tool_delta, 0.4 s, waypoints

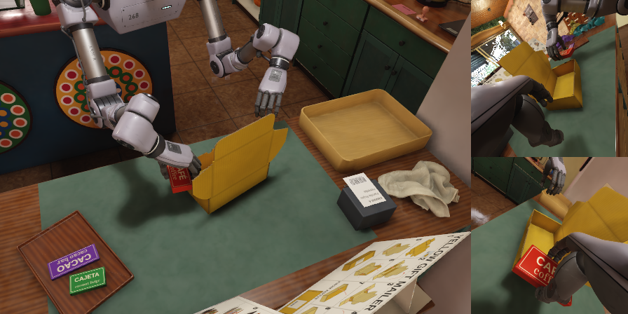R -121 773 676, 0 100 0, 94 0 33, 53, tips 16 11 124, 23 79 126, 5 79 125, -14 79 122, -34 77 109. L 129 737 936, -5 99 -16, 34 17 92, 57, tips 15 -11 125, 24 -82 125, 5 -83 125, -14 -83 122, -36 -83 109. Base. Camera 888, 4 72 69, 100 -5 0

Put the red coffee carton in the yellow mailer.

R516597517500501489485t501521497i499489499m500494499r500498500l501498500 L499500500500500500501t500500500i500500500m500500500r500500500l500500499 B500500500
